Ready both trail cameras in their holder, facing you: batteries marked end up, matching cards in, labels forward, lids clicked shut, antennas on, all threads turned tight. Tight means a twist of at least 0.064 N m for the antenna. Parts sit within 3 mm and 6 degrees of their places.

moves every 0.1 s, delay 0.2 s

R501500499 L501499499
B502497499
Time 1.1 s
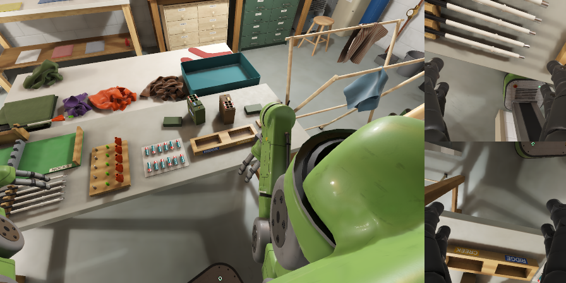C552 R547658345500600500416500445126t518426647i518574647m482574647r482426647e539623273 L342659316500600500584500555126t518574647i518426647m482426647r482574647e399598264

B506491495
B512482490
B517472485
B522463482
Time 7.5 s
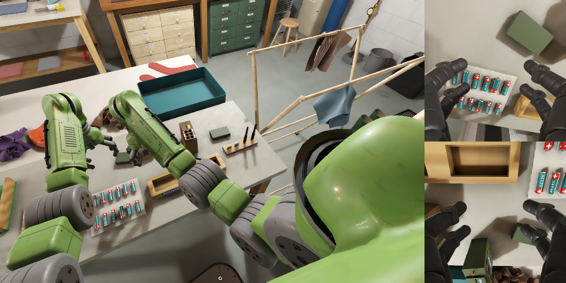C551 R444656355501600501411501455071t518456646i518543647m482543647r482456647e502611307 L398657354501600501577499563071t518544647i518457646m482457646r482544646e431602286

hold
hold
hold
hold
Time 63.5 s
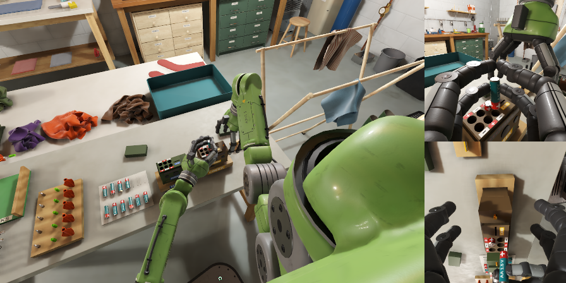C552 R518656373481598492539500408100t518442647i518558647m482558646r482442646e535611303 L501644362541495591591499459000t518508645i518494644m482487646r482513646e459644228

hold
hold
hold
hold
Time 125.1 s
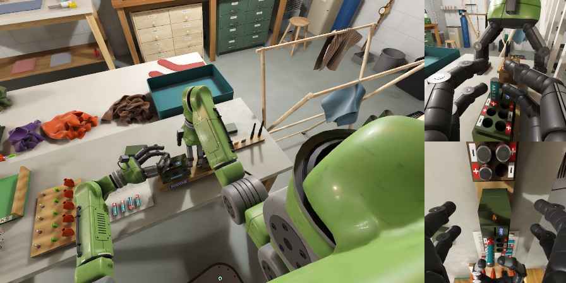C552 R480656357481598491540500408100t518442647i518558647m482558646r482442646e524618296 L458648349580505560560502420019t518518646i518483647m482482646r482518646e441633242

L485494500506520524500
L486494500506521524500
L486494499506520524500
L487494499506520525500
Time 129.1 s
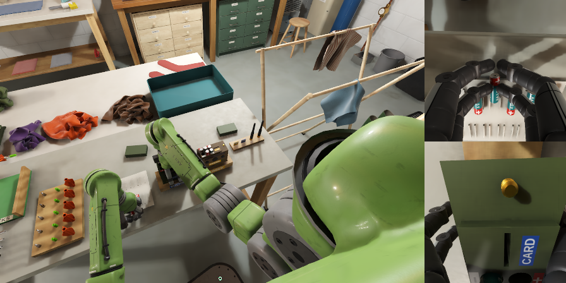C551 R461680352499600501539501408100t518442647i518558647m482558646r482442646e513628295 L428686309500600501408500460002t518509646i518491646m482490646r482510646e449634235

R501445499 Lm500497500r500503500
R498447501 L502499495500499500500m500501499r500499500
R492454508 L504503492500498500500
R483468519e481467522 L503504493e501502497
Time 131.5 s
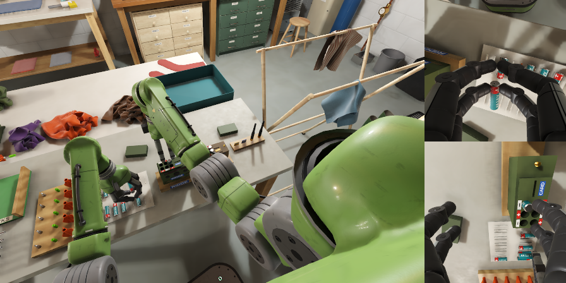C552 R459653362496600497539499408097t518442647i518555648m482558646r482442646e506609306 L433664323525597497422518440000t518509644i518494644m482487646r482513646e444619250

R548508488496500509500 L510462536496483480500
R521504494498500504500i500502499 L509471529495482478500
R503501498 L509482520495481477500
L510490511495480477500e489503499
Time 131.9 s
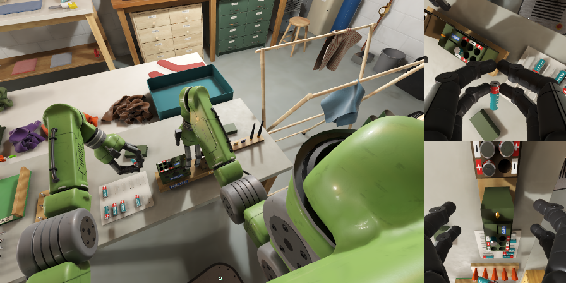C552 R479656357480598493539501408099t518442647i518557647m482558646r482442646e522618296 L437646340552585499446532422000t518509644i518494644m482487646r482513646e433600268

L513497503496480477500
L515499498496480477500
L517500495495481477500
L517502495495481477500
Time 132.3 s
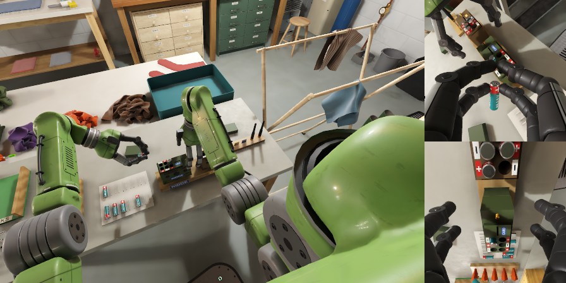C552 R480656357481598492539500408100t518442647i518558647m482558646r482442646e524618295 L444641345577563513485537409000t518509644i518494644m482487646r482513646e430598268

L516503496495481476500
L515503496495481476500
L515503496495481477500
L516503496495481477500
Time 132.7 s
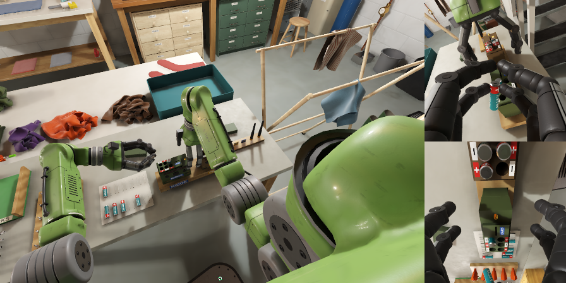C552 R479656357481598492539500408100t518442647i518558647m482558646r482442646e523618296 L451641345587535533524528407000t518509644i518494644m482487646r482513646e431608258

L520505498495482478500
L524510502496484480500
L520511504497488486500
L510507502
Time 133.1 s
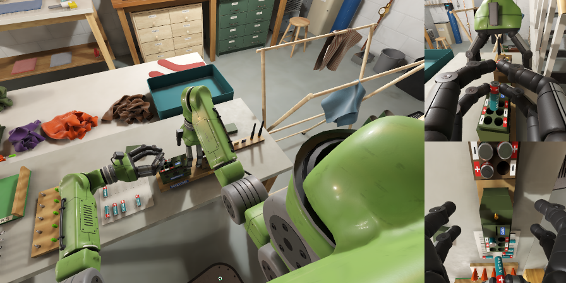C552 R480656357481598492539500408100t518442647i518558647m482558646r482442646e524618296 L459642345582510556555507417000t518509644i518494644m482487646r482513646e439617244

L502502500500499499500
hold
hold
hold
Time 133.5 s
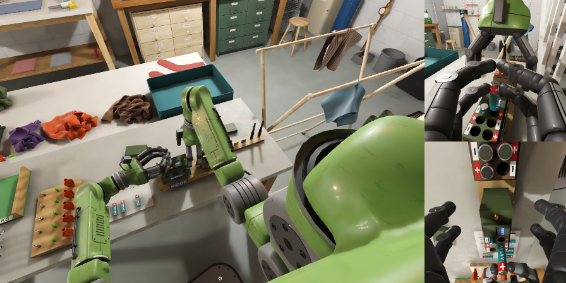C552 R479656357481598492539500408100t518442647i518558647m482558646r482442646e523618296 L462645347578504562562500422000t518509644i518494644m482487646r482513646e443621240

hold
L501499498
hold
hold
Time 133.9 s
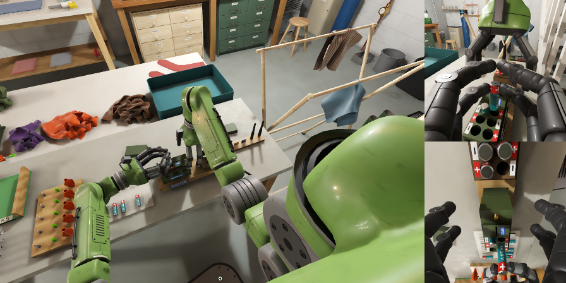C552 R479656357481598492539500408100t518442647i518558647m482558646r482442646e524618296 L462645347578504562562500422000t518509644i518494644m482487646r482513646e443621240

L500502498500500498500
L500504498501500497500
L500504498501500497500
L500504498501500498500
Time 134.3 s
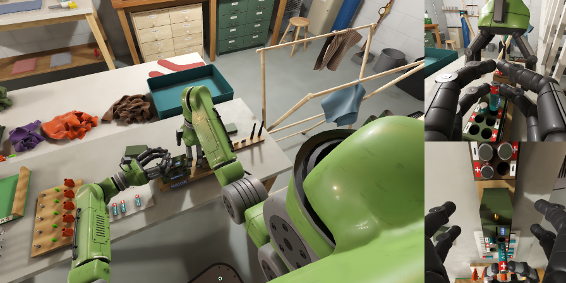C552 R479656357481598492539500408100t518442647i518558647m482558646r482442646e524618296 L462645346579503562562499421000t518509644i518494644m482487646r482513646e443621239

L500504498
L500502499500500499500
L500502499
L501503499
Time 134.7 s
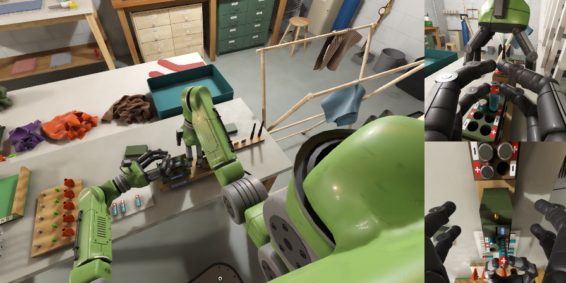C552 R479656357481598492539500408100t518442647i518558647m482558646r482442646e524618296 L462647346578500562562498422000t518509644i518494644m482487646r482513646e443622240

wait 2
Lt500501500
Lt500502501i500498501m500504498r500496498
Lt500506502i500493502m500499500r500501500
Lt500507502i500489502m500496500r500504500
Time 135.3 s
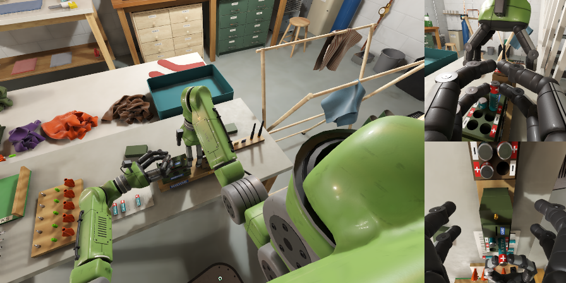C552 R479656357481598492539500408100t518442647i518558647m482558646r482442646e524618296 L462648346578499562562498422000t518510644i518494644m482487646r482513646e443623241

Li500491502m500496501r500505501
Li500494501m500496500
Lm500498500
hold
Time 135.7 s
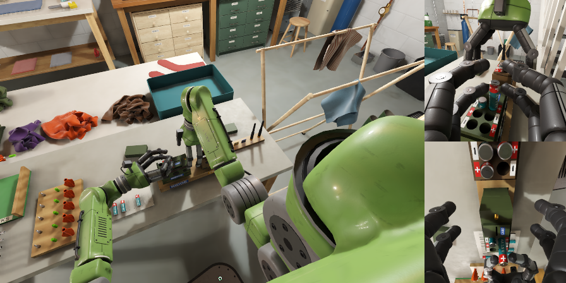C552 R479656357481598492539500408100t518442647i518558647m482558646r482442646e524618296 L462648346579500562562498421016t518516646i518484646m482483647r482516647e443623241

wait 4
L498499498
L491498493501502503500
L483497489502505506500
L481495493504511513500
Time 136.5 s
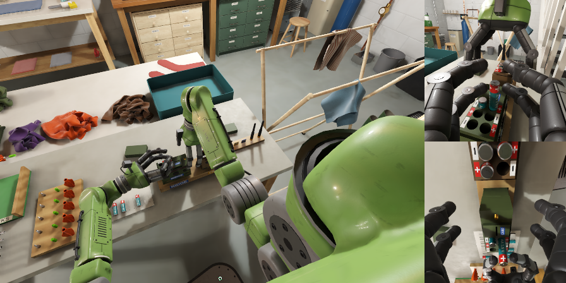C552 R479656357481598492539500408100t518442647i518558647m482558646r482442646e523618296 L462648346579499562562498422018t518517646i518483646m482482646r482518647e442623240

L483495500505516520500
L484494504506519524500
L485495504506520524500
L485494503506520524500
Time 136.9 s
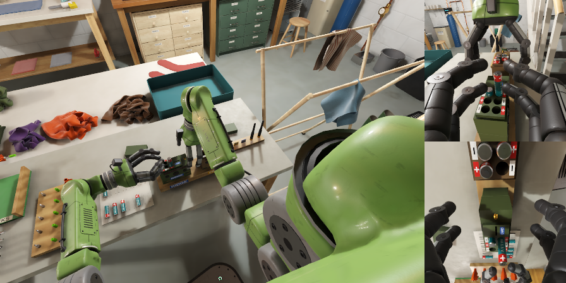C551 R479656357481598492539500408100t518442647i518558647m482558646r482442646e524618296 L455647344586512550548513413018t518517646i518483646m482482646r482518647e436619247

L486493502506520525500
L486493502506519525500
L486494502506519524500
L486495501506520524500
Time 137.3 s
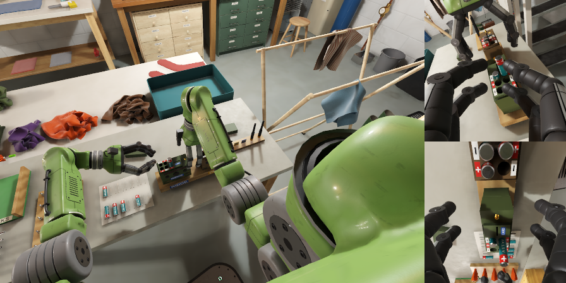C552 R480656357481598492539500408100t518442647i518558647m482558646r482442646e524618295 L448646344588541525512533406018t518517646i518483646m482482646r482518647e429608261

L485497499506520525500
L483501495506519524500
R497501497500500499500 L479507490507519524500
R480513488503500494500 L473517481506518523500
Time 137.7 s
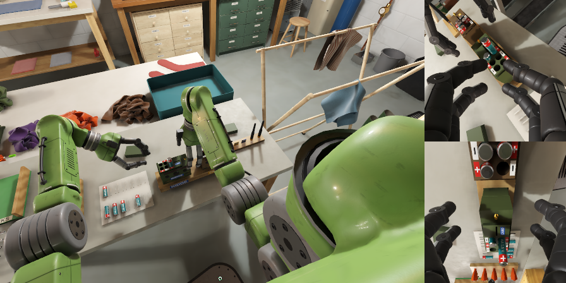C552 R480656357481598492539500408100t518442647i518558647m482558646r482442646e524618295 L441645345572569506470538413018t518517646i518483646m482482646r482518647e428598270

R463526479505500488500 L467527472505517522500
R461532477506500487500 L464533467505516520500
R468530481505500490500 L463535466505515518500
R483518489503500495500 L464536465505515518500
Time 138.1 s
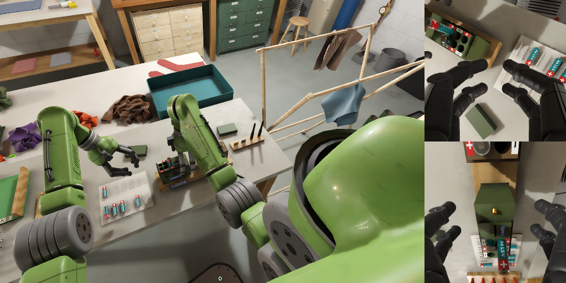C552 R471663352490599495539499408100t518442647i518558647m482558646r482442646e518621293 L428653337544590497436529429019t518517646i518483646m482482646r482518647e430602267

R495506496 L465536465505515519500
L466536465505515519500
L469534468504514517500
L481521480502509511500
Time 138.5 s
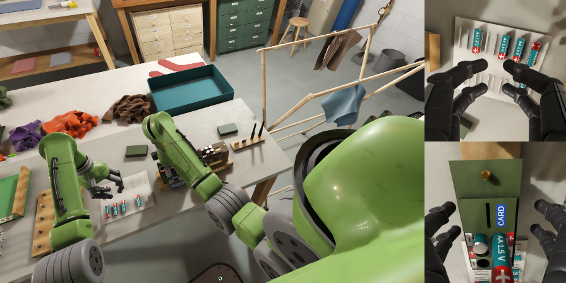C552 R463671348500600500539500408100t518442647i518558647m482558646r482442646e515624292 L411669322517598497415513448019t518517646i518483646m482482646r482518647e435619255

R501499500 L494507493
hold
hold
hold
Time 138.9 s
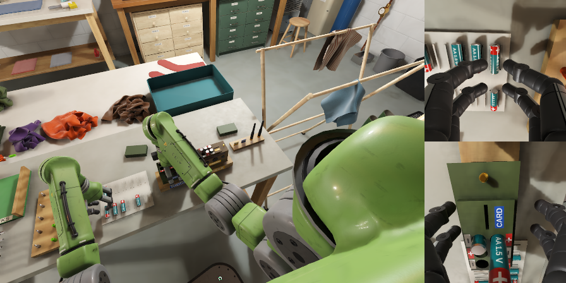C551 R463671348500600500539500408100t518442647i518558647m482558646r482442646e514624292 L401678314500600500408500461019t518517646i518483646m482482646r482518647e437629247

hold
hold
R501499499 L501500500
hold
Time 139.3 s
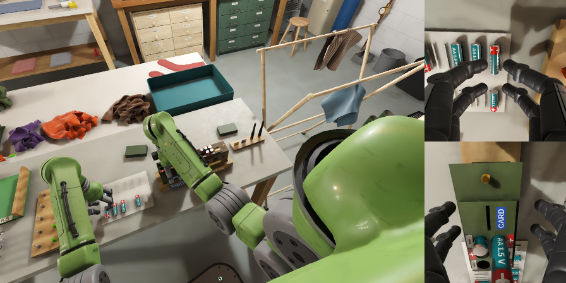C552 R463671348500600500539500408100t518442647i518558647m482558646r482442646e514624292 L402679314500600500408500461019t518517646i518483646m482482646r482518647e437629246

hold
hold
R501503499 L504504491t500496500i500504500m500504500r500494499
R501507499 L508508483
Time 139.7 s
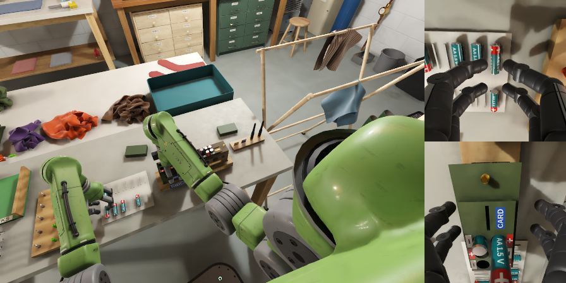C552 R463671348500600500539500408100t518442647i518558647m482558646r482442646e514624292 L402679314500600500408500461019t518517646i518483646m482482646r482518647e437629247

R500509499e500501501 L509510482t500496500i500504500m500504500e508514484
R500510499 L507511484501500500500t500496500i500505500m500505500r500496500e507512486
R501515499 L504511490
R502521499 L502510496t500498499i500504499m500504499r500496499
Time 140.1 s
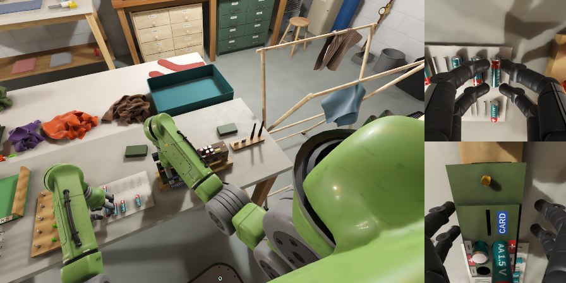C552 R463673349499600500540501408100t518442647i518558647m482558646r482442646e514624292 L404682309500600500408500461011t518513646i518486646m482485646r482513646e440632242

R502525498499500499500 L504507493t500499500i500502500m500502500r500499500
R502525498 L506502487t500498500i500503499m500503499r500497499
R503519497 L508501483t500495498i500507497m500508497r500492497
L508501483i500507497r500492497
